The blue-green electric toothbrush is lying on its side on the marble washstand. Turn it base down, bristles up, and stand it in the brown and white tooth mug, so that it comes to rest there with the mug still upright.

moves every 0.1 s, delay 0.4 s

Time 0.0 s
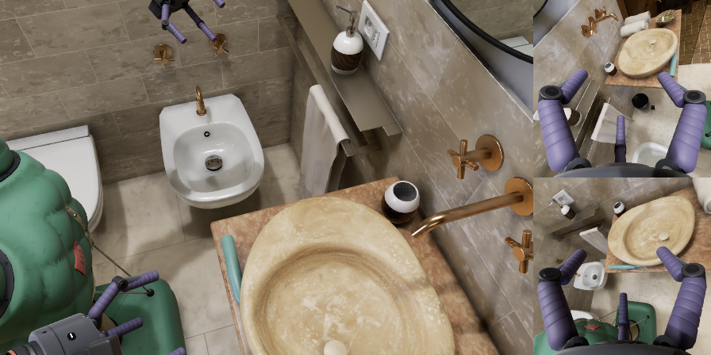C554 R466642293569548554563497422102e369548283 L472634432565534432429497430102e372560438

R499499499 L499498499
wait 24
L511509483503500501497
L523518465506500502494
L531528449509500504500
L533531442511500505491
L528534440513500506500
L524535438514500506497
L518537437515500506500
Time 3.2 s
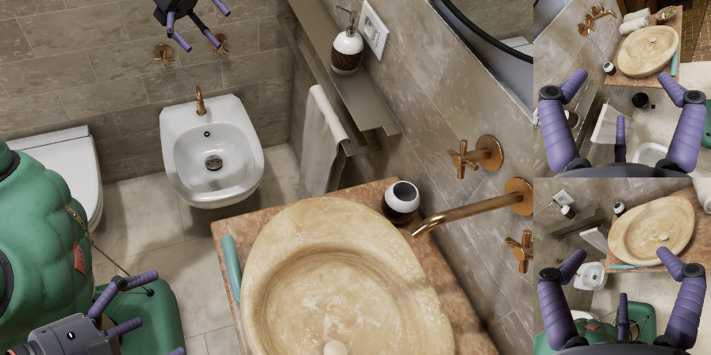C554 R466642293569548554563497422102e369548283 L477638425564538434429498430099e375561437

L514538436517501506496
L507540436518502507500
L502541437520502507496
L496543439522503507500
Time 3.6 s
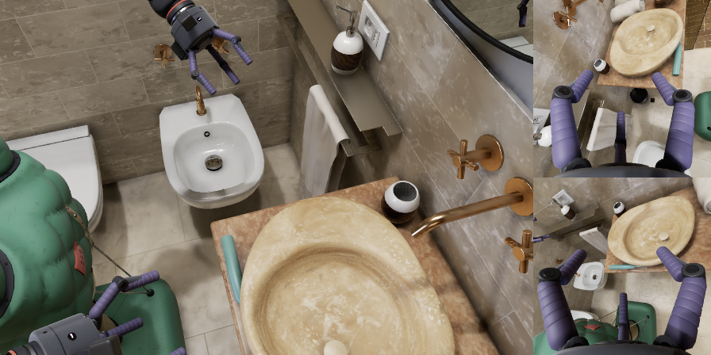C554 R466642293569548554563497422102e369548283 L486649406561551440428503430090e383561431

L491543441523504506495
L486543445524504505500
L482541450525505504496
L480539456526505503500
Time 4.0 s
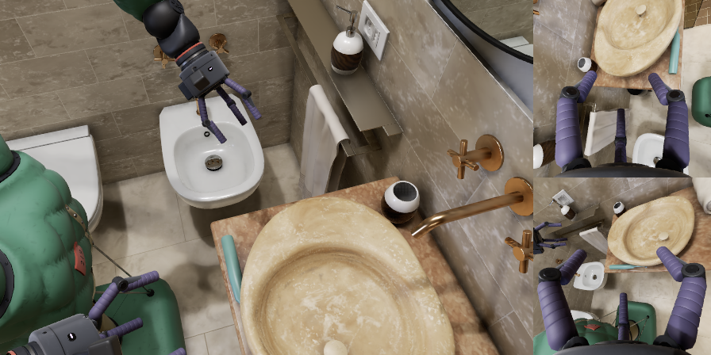C554 R466642293569548554563497422102e369548283 L488663387555567450426512434081e391562423

L479536461526506502494
L478535467526506502500
L477534472526506501493
L478533476526506500500
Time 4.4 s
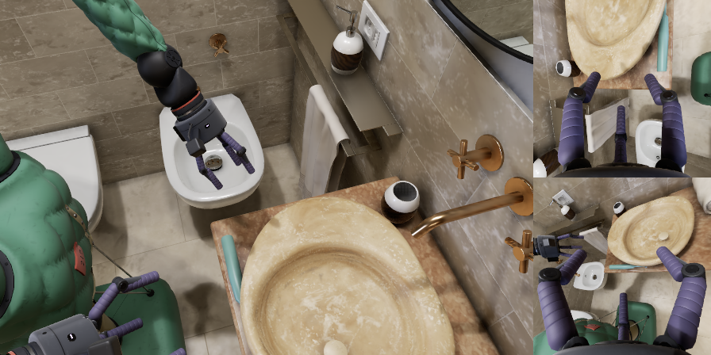C554 R466642293569548554563497422102e369548283 L483678369549582470422526444070e401561412

L480533479526506498500
L484538479525507497500
L489543480523507496500
R499498501 L496546482518506496500
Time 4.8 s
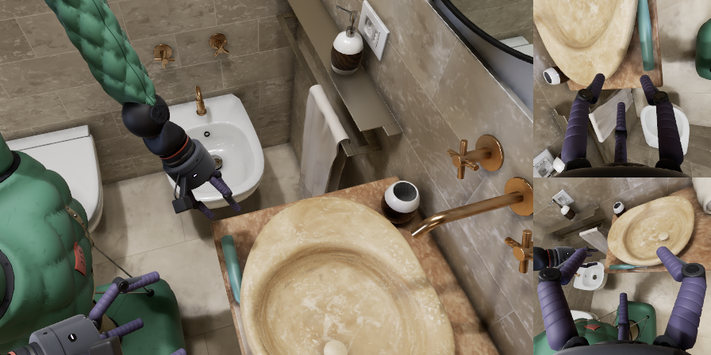C554 R466642293569548554563497422102e369548283 L477687360546588488418537456058e411561399

L501543486512504497500
L502530492
L501516496
hold
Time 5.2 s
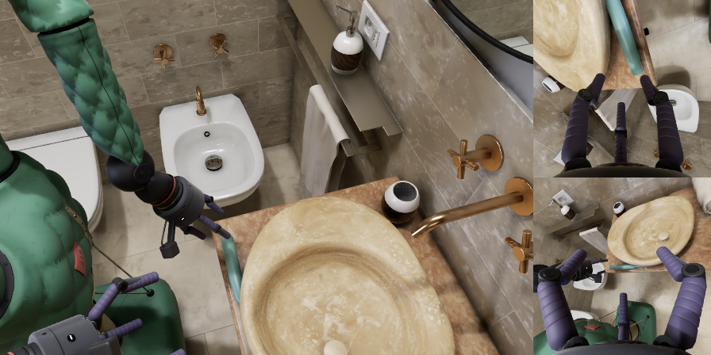C554 R466642293569548554563497422102e369548283 L474702353549587508417549474058e420570382

hold
hold
hold
hold
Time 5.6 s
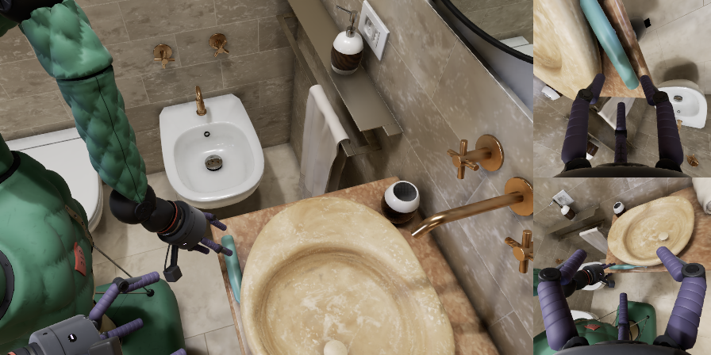C554 R466642293569548554563497422102e369548283 L475708352550586511417551477058e425577377

hold
L498497502
hold
hold
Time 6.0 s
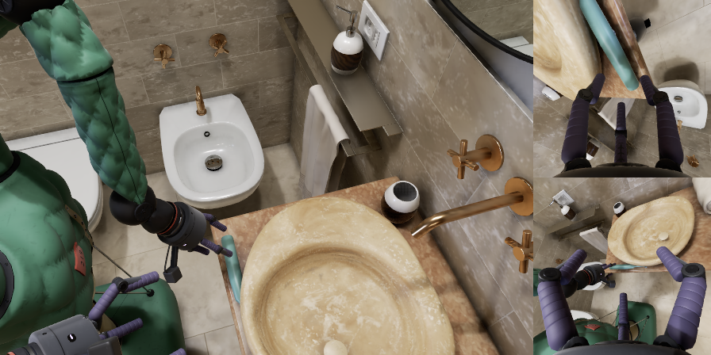C554 R466642293569548554563497422102e369548283 L475708352550586511417551477058e425577377

hold
hold
hold
hold
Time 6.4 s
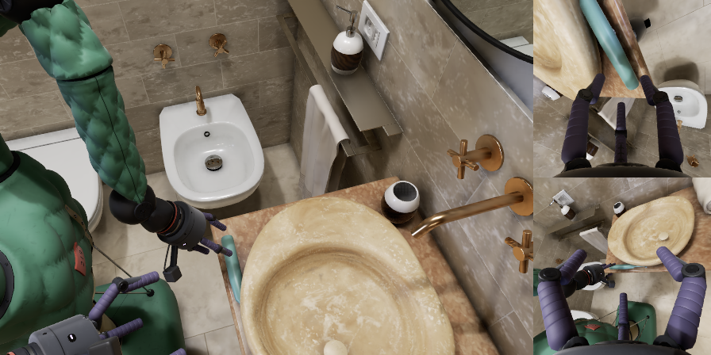C554 R466642293569548554563497422102e369548283 L474708352550586511417551477058e425577377

hold
hold
hold
L505509501
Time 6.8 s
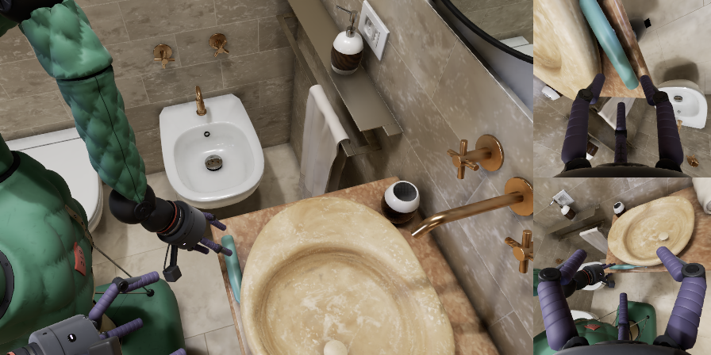C554 R466642293569548554563497422102e369548283 L474708352550586511417551477058e425577377

L510518501500501499500
L513524502
L513522502
L509516502
L505510502
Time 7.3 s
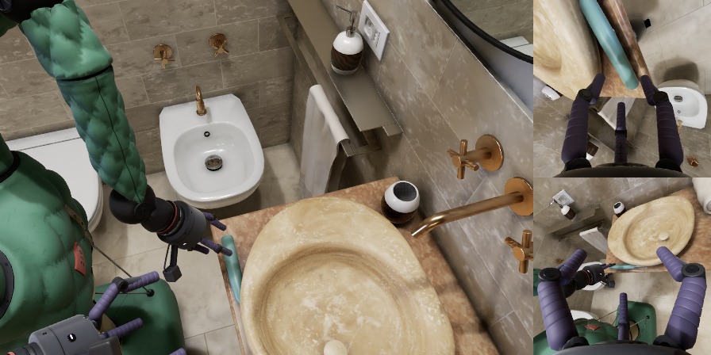C554 R466642293569548554563497422102e369548283 L475709352550586511417551477058e426579377

hold
hold
hold
L500499500500500500460
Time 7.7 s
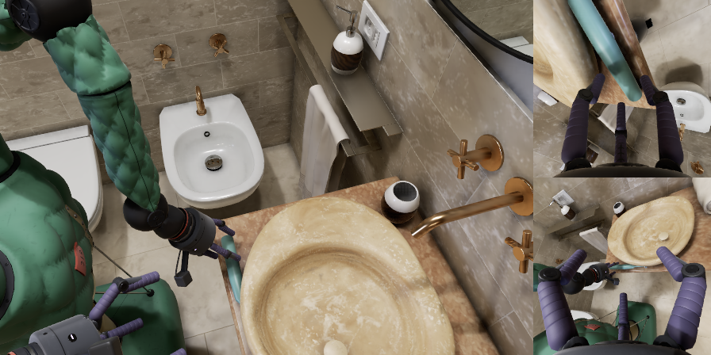C554 R466642293569548554563497422102e369548283 L479716352551586510417552478058e430585377

L500498500500500500460
L499498500500500500460
L499498501
L499498501500500500460
L499499501500500500460
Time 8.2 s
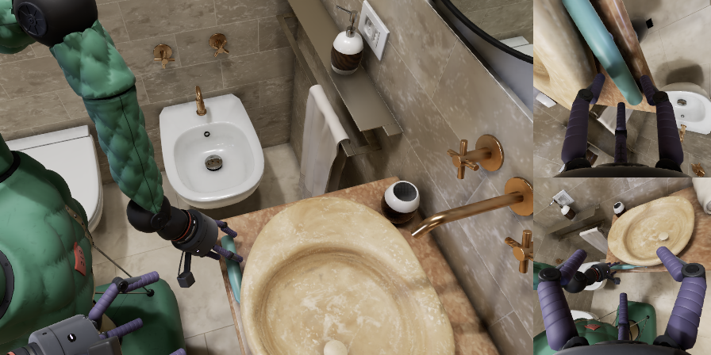C554 R466642293569548554563497422102e369548283 L480717352551586510417552478058e431586377

L499499501500500500490
L499499501500500500490
L499498501500500500490
hold
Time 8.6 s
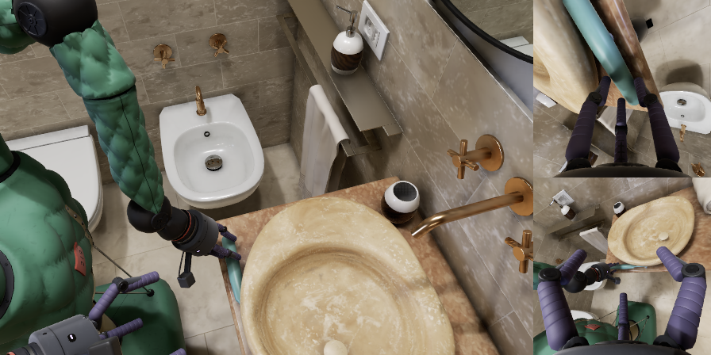C554 R466642293569548554563497422102e369548283 L480717352551586510417552478040e431585377

hold
hold
hold
L499499500
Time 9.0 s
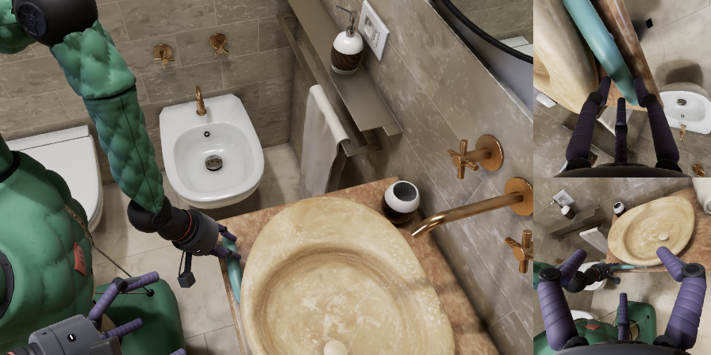C554 R466642293569548554563497422102e369548283 L480717352551586510417552478039e431585377

hold
hold
hold
L499498500499500500510
L499498500499500500508
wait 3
L498499501
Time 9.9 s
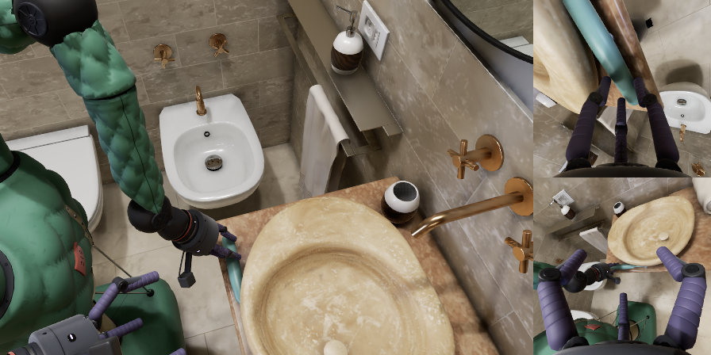C554 R466642293569548554563497422102e369548283 L480717352551586510417551478039e431585377

hold
L499500501
L501500501
L501500501
